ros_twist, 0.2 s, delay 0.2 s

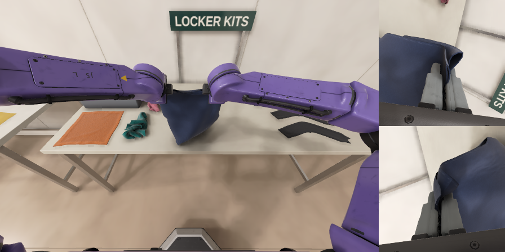R 591 -92 1155, 81 -2 -59, -59 1 -81, 8. L 593 102 1155, 81 -2 -58, 58 -1 81, 8. Base. Head 0 46. Camera 131 1 1431, 70 0 -72, 0 -100 0

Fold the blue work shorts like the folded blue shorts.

right_twist: {linear: {x: 0.056, y: -0.002, z: 0.192}, angular: {x: 0.00, y: 0.06, z: 0.00}}
right_gripper: {position: 0.004}
left_twist: {linear: {x: 0.056, y: -0.002, z: 0.193}, angular: {x: -0.02, y: 0.08, z: 0.00}}
left_gripper: {position: 0.005}
cmd_vel: {linear: {x: 0.000, y: 0.000}, angular: {z: 0.00}}
head: {pan: 0.00, tilt: 0.00}
